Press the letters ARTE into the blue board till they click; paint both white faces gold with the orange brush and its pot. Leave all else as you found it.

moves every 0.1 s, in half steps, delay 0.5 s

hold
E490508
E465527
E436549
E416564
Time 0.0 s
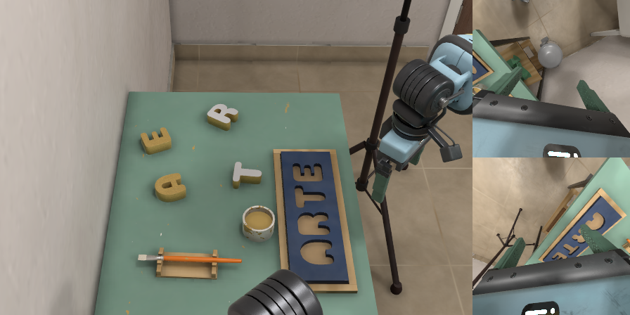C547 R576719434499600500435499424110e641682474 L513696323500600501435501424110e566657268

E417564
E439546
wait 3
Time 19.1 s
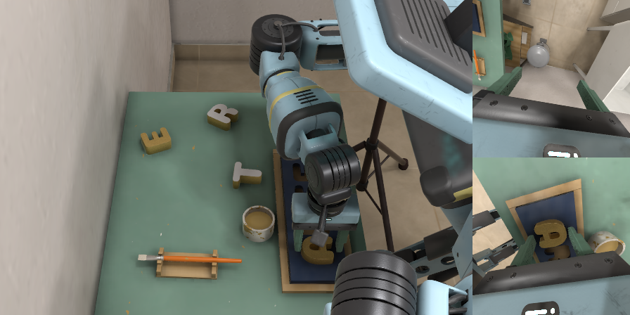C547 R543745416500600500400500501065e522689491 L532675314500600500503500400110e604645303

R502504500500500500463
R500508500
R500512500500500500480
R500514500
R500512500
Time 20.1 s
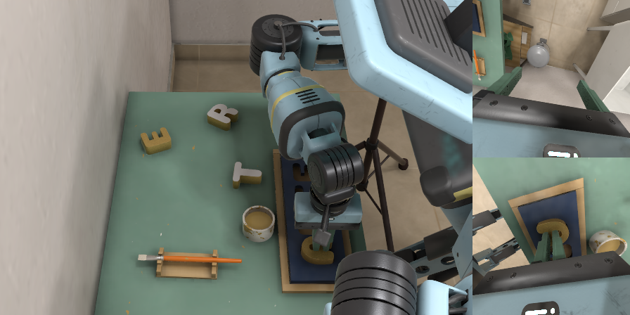C547 R544746416500600500400500501007e522689490 L532675314500600500503500400110e604645303

R496492508500502500500
R487474524500504500500
R479460539500506500506
R468464561500510500500e502472564
R460474579502514500517
R454486589500516500500
R452494593500516498515
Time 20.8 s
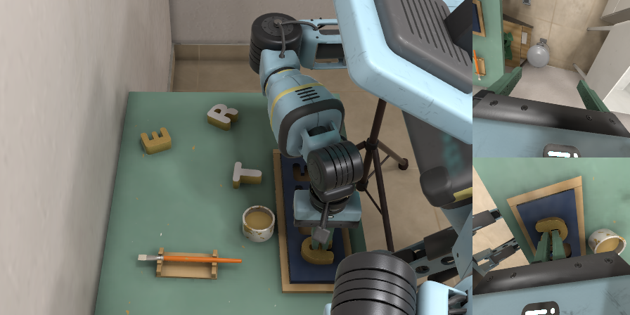C547 R543745417500600500400500502007e522689491 L531676314500600500503500400110e604645303

R452498597502516498500
R452500597502516500515
R452502597500516500500
R452502595500516500515
R452500597502516500500e544500581
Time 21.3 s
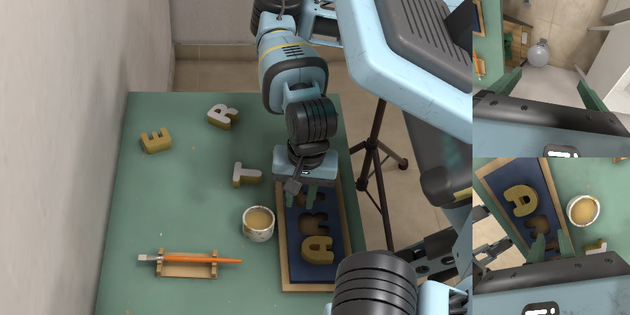C547 R531737440500600499401500515040e524685517 L532675314500600500503500400110e604645303

R452500597502516500513e546496573
R450500597502516500500
R452500595502516500500
R452500595500516500500
R452500593500516500500
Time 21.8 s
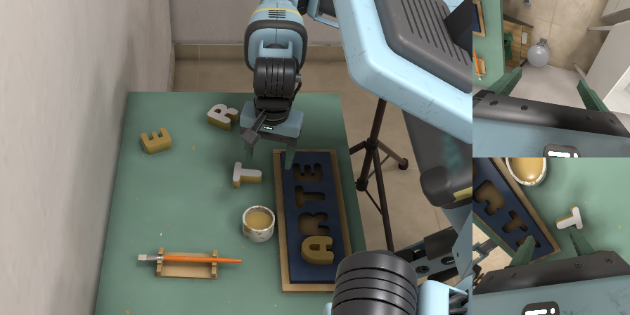C547 R518737466500600500405500530069e534686542 L532675314500600500503500400110e604645303

R454502589502514500500
R458504583502512502500
R468506563500510502500e522496519
R479508543500506500500
R487508524
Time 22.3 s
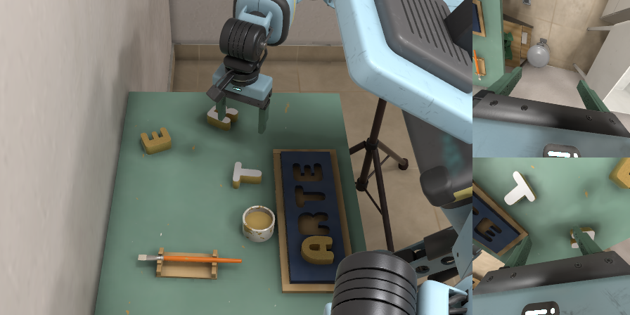C547 R506737490501600499410501543082e544687555 L532675314500600500503500400110e604645303

R496508510502502500500
R498504500
hold
R500500500
hold
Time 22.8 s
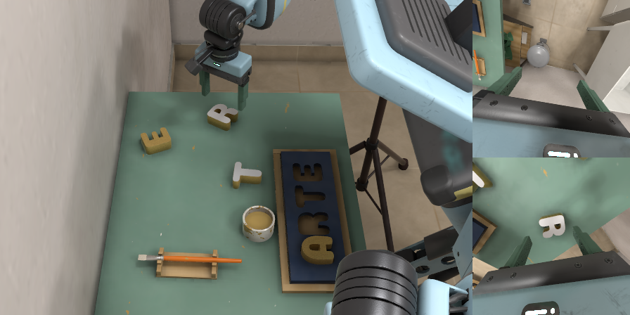C547 R497739508500600500414500551082e551688562 L532675314500600500503500400110e604644303

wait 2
R500506500
R500516500
R500528500
R500534498500502500489
R502538498
R500536500500500500488
